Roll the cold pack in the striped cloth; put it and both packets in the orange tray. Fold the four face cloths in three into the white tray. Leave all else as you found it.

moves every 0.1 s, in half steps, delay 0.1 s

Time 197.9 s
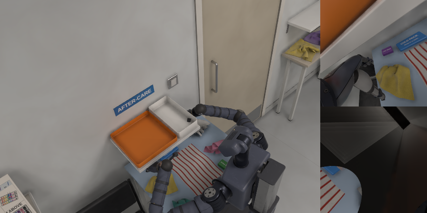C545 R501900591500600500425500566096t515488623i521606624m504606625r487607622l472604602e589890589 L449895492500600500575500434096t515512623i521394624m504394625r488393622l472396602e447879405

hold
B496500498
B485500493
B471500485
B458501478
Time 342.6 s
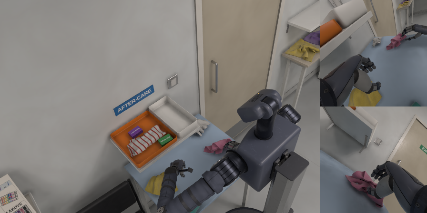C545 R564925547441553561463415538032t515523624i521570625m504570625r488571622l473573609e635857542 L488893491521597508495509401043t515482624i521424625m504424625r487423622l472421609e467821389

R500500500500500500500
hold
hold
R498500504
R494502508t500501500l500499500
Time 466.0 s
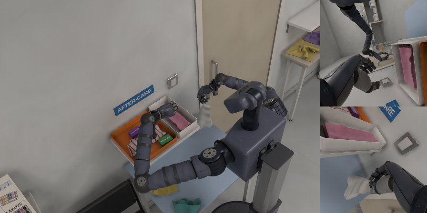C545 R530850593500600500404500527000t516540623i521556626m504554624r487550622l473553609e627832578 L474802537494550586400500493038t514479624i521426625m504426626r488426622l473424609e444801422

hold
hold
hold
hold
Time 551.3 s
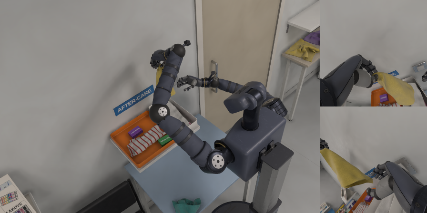C545 R497810590426498432435473571040t515519624i521574625m504574625r487575621l473577610e620837577 L471744565480596519570528435001t517459622i521442625m505444625r488447622l473445609e471738470

R480514499466502498500 L500496500
R480514499468504500500 L500496498
R482514499472502500500 L500496498
R486510499478502499500
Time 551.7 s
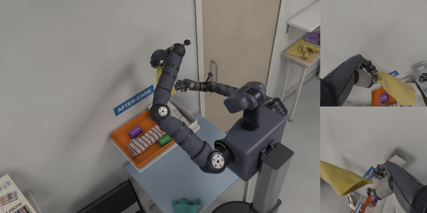C545 R493813590425482436436492577040t515519624i521574625m504574625r487575621l473577610e617841574 L471744565480596519570528434001t517459622i521442625m505444625r488447622l473445609e471737470

R492506499486502499500 L502498500
R496502500492502499500e494510494 L502498500
R498502500496500500500e494510494
hold
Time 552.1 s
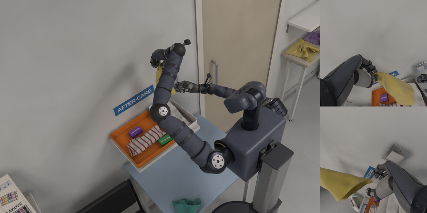C545 R491814591424476439437500578040t515519624i521574625m504574625r487575621l473577610e615843573 L472743565480596519570528435001t517459622i521442625m505444625r488447622l473445609e472737471

hold
hold
hold
hold
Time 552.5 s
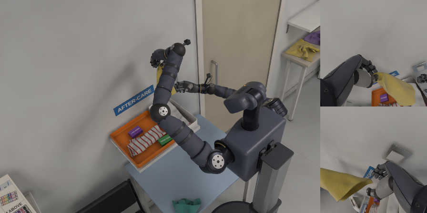C545 R491814590425476439437500578040t515519624i521574625m504574625r487575621l473577610e615843573 L472743565480596519570528435001t517459622i521442625m505444625r488447622l473445609e472737471

hold
hold
hold
hold
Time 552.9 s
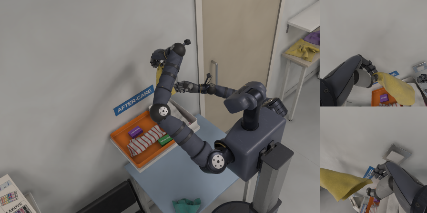C545 R491814590425476439437500578040t515519624i521574625m504574625r487575621l473577610e615843573 L472743565480596519570528435001t517459622i521442625m505444625r488447622l473445609e472737471

hold
hold
hold
hold
